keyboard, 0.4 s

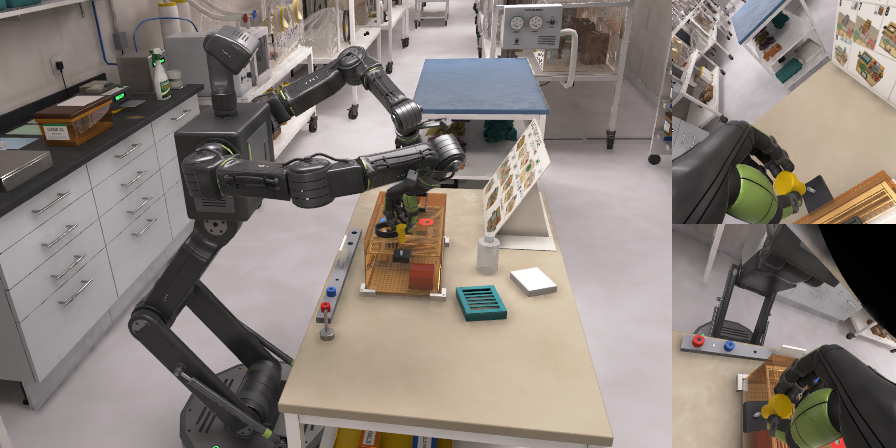R 123 631 1273, 0 100 0, -75 0 67, 21, tips 15 29 124, 21 65 125, 4 65 126, -13 59 122, -27 61 109. L 193 632 1623, -1 100 0, -20 0 -98, 21, tips 15 -28 125, 21 -64 126, 4 -66 125, -12 -59 122, -28 -61 110. Base. Camera 1665, -2 44 90, 100 5 0

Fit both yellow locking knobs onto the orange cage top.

R> f2 x15 thumb 0 1 0 L> d1 f2 w1 x15 thumb 0 2 0 index 0 -1 1
